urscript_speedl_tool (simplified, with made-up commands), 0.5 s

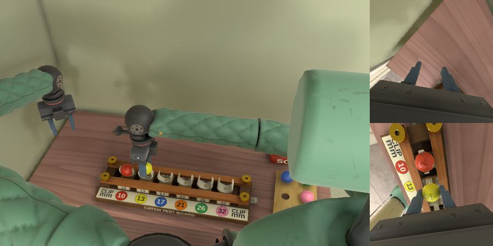R -141 933 816, 0 100 0, 19 0 98, 41. L -427 882 950, 0 100 0, 92 0 39, 50. Base. Camera 1022, -1 67 74, 100 1 0

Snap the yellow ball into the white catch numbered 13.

right: speedl(in_tool([0.001, 0.000, 0.047, 0.00, 0.00, 0.00]), a=5)
right: rq_move(179)
left: speedl(in_tool([-0.001, 0.000, -0.001, 0.00, 0.00, 0.00]), a=5)
left: rq_move(139)
set_base([0.000, 0.000, 0.000])
